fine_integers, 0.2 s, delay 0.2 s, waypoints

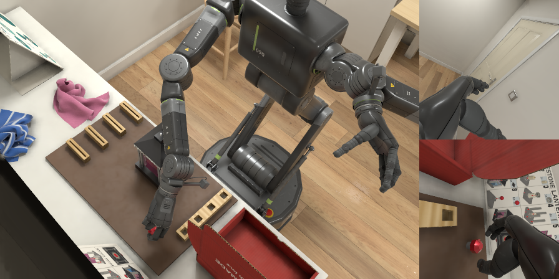R 650 78 870, 34 -32 -89, 69 73 0, 49, tips 15 15 124, 23 78 125, 6 79 125, -10 40 66, -21 39 59. L 366 461 1373, 98 11 -19, 12 -99 4, 96, tips 15 12 123, 21 -106 124, 4 -106 125, -13 -107 122, -28 -104 102. Base. Camera 969 537 2205, -42 -35 -84, -70 71 5
64987,7752,87006,9938,24914,-2487,4896,1487,1479,12434,2323,7848,12520,620,7903,12520,-981,3998,6583,-2126,3927,5933,36645,46106,137270,-23767,-1887,-19706,9600,1502,1199,12308,2112,-10565,12424,396,-10619,12530,-1256,-10690,12154,-2815,-10437,10222,0,0,0

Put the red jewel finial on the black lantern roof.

65054,7745,84493,10125,24933,-2387,3447,1492,2197,12435,2323,7084,12521,618,7053,12518,-985,4003,6571,-2015,3798,5871,36580,46017,137325,-23759,-1846,-19678,9600,1501,1194,12310,2112,-10562,12425,396,-10616,12531,-1257,-10692,12153,-2816,-10436,10223,-5,-25,-2
